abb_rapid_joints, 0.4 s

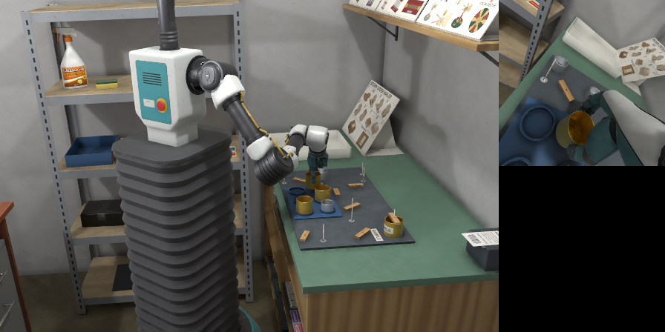R joints -15 43 118 47 -59 -12, 376 -330 82, 1 -1 -100, 88 47 0, 52, tips 15 12 124, 24 80 125, 6 79 125, -10 43 56, -22 42 51. Torso joints 428. Base. Camera -1217 -1194 850, 75 55 -37, 58 -81 -3
MoveAbsJ [-15.2,42.8,117.6,47.4,-58.6,-11.5], vmax, fine, tool0;
g_MoveTo 51.8;
Set_thumb [15.0,12.4,124.2];
Set_index [23.9,79.6,125.4];
Set_middle [6.3,78.8,125.2];
Set_ring [-9.8,42.9,55.8];
Set_little [-21.9,41.7,51.3];
Set_torso [428.4];
Set_base [0.0,0.0,0.0];

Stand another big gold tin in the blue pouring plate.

MoveAbsJ [-20.4,34.3,125.0,39.4,-62.4,-12.2], vmax, fine, tool0;
g_MoveTo 37.3;
Set_thumb [15.8,21.2,123.7];
Set_index [22.9,74.2,125.1];
Set_middle [6.3,74.2,124.3];
Set_ring [-9.9,43.4,55.6];
Set_little [-21.6,41.7,51.3];
Set_base [-0.1,-0.1,0.0];
